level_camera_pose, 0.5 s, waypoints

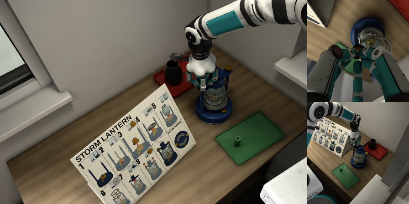R 85 830 728, 6 100 4, 95 -7 31, 14, tips 0 -15 146, 14 -4 147, 9 12 147, -9 12 147, -20 -10 150. Base. Camera 1065, -9 78 61, 99 12 0
R521708432506600504595493531014t500500500i500500500m500500500r500500500l500500500 B500500500

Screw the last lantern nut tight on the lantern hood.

R521708432506600504523495597014r499500500l505505497
